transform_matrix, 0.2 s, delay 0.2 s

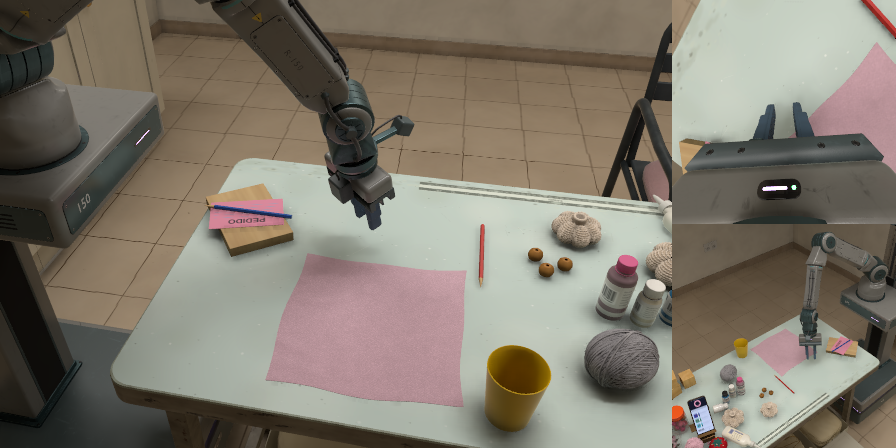R 580 72 61, 13 26 -96, 73 -68 -9, 25. Camera 692 -731 673, -16 77 -61, 98 20 0
matrix: 0.671 0.730 0.129 0.580 0.688 -0.678 0.259 0.072 0.276 -0.085 -0.957 0.061; gripper: 0.025

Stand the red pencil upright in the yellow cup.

matrix: 0.427 0.898 0.103 0.660 0.826 -0.434 0.361 0.063 0.369 -0.069 -0.927 0.060
